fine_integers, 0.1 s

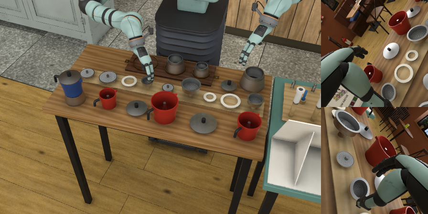R 517 -65 880, 3 3 -100, 77 64 4, 61, tips 13 3 105, 18 76 105, 3 76 105. L 459 315 1011, 0 0 -100, -93 37 0, 81, tips 13 31 89, 18 -110 90, 3 -111 91. Base. Camera 1501 292 1788, -66 -20 -73, -28 96 -1
51675,-6521,88019,13213,28280,623,6058,1275,282,10471,1789,7583,10538,340,7618,10516,45948,31498,101081,17546,-26007,18,8060,1277,3135,8905,1783,-10979,8984,329,-11078,9089,0,0,0

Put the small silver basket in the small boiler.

51496,-6494,85680,13218,28282,611,6107,1291,245,10469,1784,7569,10534,338,7638,10518,45978,31488,101060,17548,-26007,6,8060,1281,3161,8883,1773,-10963,8983,334,-11085,9130,2,-6,-2
